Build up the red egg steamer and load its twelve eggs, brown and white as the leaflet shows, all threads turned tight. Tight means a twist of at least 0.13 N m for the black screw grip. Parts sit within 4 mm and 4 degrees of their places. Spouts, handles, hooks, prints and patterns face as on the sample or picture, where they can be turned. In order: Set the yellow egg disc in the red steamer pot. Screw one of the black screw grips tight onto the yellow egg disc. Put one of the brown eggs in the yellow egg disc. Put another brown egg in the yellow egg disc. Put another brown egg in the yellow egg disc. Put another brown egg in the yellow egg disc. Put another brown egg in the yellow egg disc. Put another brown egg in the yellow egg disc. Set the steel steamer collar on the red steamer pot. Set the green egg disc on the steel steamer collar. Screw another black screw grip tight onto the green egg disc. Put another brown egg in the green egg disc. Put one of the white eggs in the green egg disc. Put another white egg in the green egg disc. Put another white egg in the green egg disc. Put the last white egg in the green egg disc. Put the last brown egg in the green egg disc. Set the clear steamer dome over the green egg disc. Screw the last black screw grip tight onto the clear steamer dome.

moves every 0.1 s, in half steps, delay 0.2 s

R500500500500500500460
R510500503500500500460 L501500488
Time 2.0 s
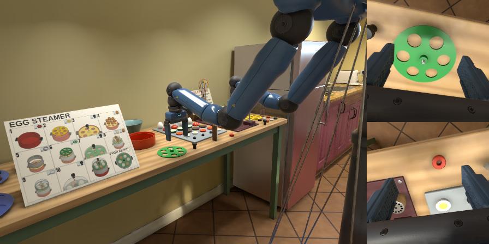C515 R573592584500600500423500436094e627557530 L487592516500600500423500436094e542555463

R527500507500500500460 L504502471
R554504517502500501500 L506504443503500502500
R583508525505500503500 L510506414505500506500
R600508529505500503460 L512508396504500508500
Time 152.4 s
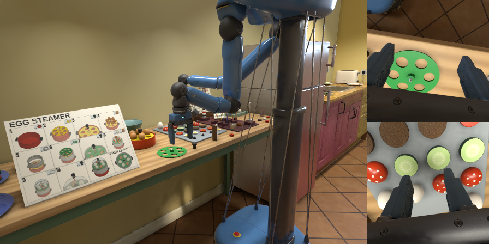C515 R496587623495600496424493435046e578532615 L493590501500600500422500437094e558557540

R591462547500506500500
R595462549500508500500
R593464548501508507500
R589464547505506515500
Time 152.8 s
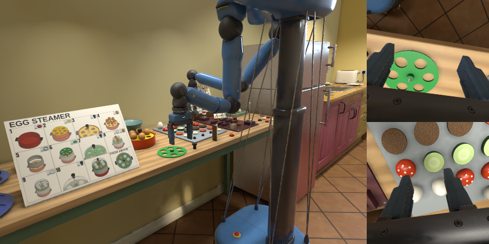C515 R511580631494600496421493439046e591542618 L492590500500600500422500437094e557557540

R589464547507506520500
R589464547509508521500
R592468550510508519500
R592474554509508515500
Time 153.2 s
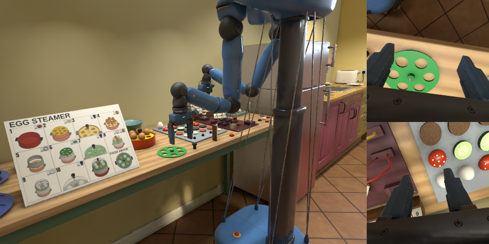C515 R532572642483599500419486443046e609551618 L492590500500600500422500437094e557557540

R589488562509508506500
R586504569507508499500
R580518575504508495500
R573528581502508490500
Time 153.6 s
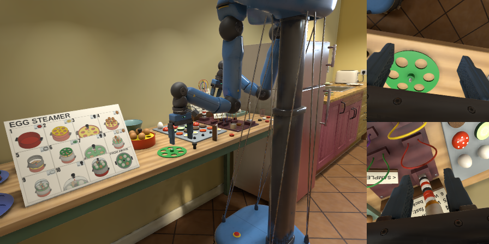C515 R552567654473596507417480447046e625555616 L493590500500600500422500437094e557557540

R567534585499508487500
R563534590496508488500
R560532593494508487500
R557532594494508487500
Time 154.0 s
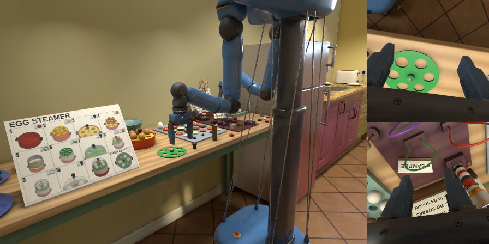C515 R569572671479597510413486452046e630556617 L492590500500600500422500437094e557557540

R553532594492508488500
R552532596489508489500
R547530597489508491500
R542530599489508491500
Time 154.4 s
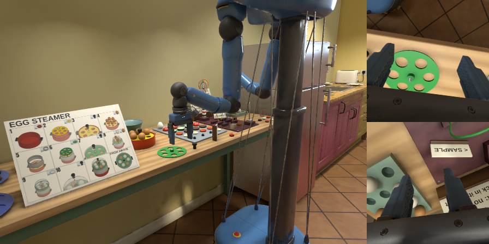C515 R580578689487599506410491457046e628554627 L492590500500600500422500437094e557557540

R536528603493508495500
R531528605499506497500
R528528606501506498500
R527528606502508501500
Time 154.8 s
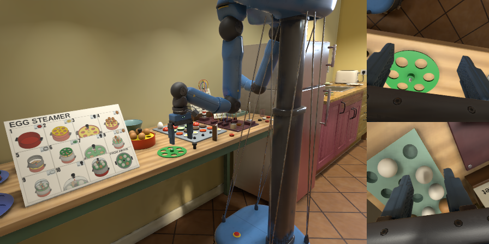C515 R591586713493600497407493464046e625548644 L492590500500600500422500437094e557557540

R525528603502508501500
R524530596503506499500
R517528571503506499500
R511524543
